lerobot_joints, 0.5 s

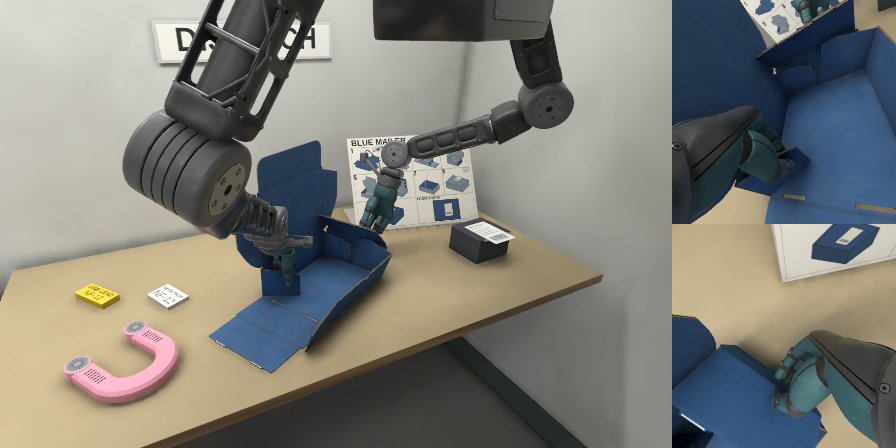R joints -26 25 -18 102 32 -59 101, 268 -159 93, 2 82 -57, 12 -57 -82, 21, tips 15 28 124, 24 63 125, 7 63 125, -10 40 66. L joints 12 36 -71 88 24 -22 3, 315 78 50, 1 0 -100, -53 85 -1, 0, tips 17 -41 124, 17 -52 125, 6 -45 63, -10 -43 56. Torso joints 624. Base. Camera -262 647 577, 55 -72 -43, -79 -61 0
{"right_j1.pos": -25.6, "right_j2.pos": 24.9, "right_j3.pos": -17.7, "right_j4.pos": 102.1, "right_j5.pos": 31.8, "right_j6.pos": -58.9, "right_j7.pos": 101.1, "right_grip.pos": 21, "right_thumb_x.pos": 14.8, "right_thumb_y.pos": 27.7, "right_thumb_z.pos": 123.8, "right_index_x.pos": 23.6, "right_index_y.pos": 63.2, "right_index_z.pos": 125.5, "right_middle_x.pos": 6.7, "right_middle_y.pos": 63.5, "right_middle_z.pos": 125.5, "right_ring_x.pos": -10.0, "right_ring_y.pos": 40.0, "right_ring_z.pos": 65.7, "left_j1.pos": 12.0, "left_j2.pos": 36.0, "left_j3.pos": -70.8, "left_j4.pos": 87.5, "left_j5.pos": 23.9, "left_j6.pos": -22.2, "left_j7.pos": 2.7, "left_grip.pos": 0, "left_thumb_x.pos": 17.3, "left_thumb_y.pos": -40.8, "left_thumb_z.pos": 123.8, "left_index_x.pos": 16.8, "left_index_y.pos": -52.5, "left_index_z.pos": 124.6, "left_middle_x.pos": 6.4, "left_middle_y.pos": -44.8, "left_middle_z.pos": 62.7, "left_ring_x.pos": -10.0, "left_ring_y.pos": -43.3, "left_ring_z.pos": 55.7, "t1.pos": 624.5, "forward.pos": 0.0, "left.pos": 0.0, "turn_left.pos": 0.0}

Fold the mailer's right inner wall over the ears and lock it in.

{"right_j1.pos": -24.5, "right_j2.pos": 21.6, "right_j3.pos": -21.3, "right_j4.pos": 102.1, "right_j5.pos": 24.9, "right_j6.pos": -60.1, "right_j7.pos": 105.5, "right_grip.pos": 42, "right_thumb_x.pos": 15.4, "right_thumb_y.pos": 15.4, "right_thumb_z.pos": 123.8, "right_index_x.pos": 23.6, "right_index_y.pos": 71.6, "right_index_z.pos": 125.5, "right_middle_x.pos": 5.7, "right_middle_y.pos": 72.8, "right_middle_z.pos": 125.2, "right_ring_x.pos": -10.0, "right_ring_y.pos": 40.0, "right_ring_z.pos": 65.8, "left_j1.pos": 12.0, "left_j2.pos": 35.6, "left_j3.pos": -71.3, "left_j4.pos": 85.7, "left_j5.pos": 24.0, "left_j6.pos": -21.5, "left_j7.pos": 2.4, "left_grip.pos": 0, "left_thumb_x.pos": 17.5, "left_thumb_y.pos": -61.6, "left_thumb_z.pos": 114.9, "left_index_x.pos": 20.3, "left_index_y.pos": -32.9, "left_index_z.pos": 115.4, "left_middle_x.pos": 6.4, "left_middle_y.pos": -44.8, "left_middle_z.pos": 62.6, "left_ring_x.pos": -10.0, "left_ring_y.pos": -43.4, "left_ring_z.pos": 55.7, "t1.pos": 624.2, "forward.pos": 0.0, "left.pos": -0.1, "turn_left.pos": 0.0}
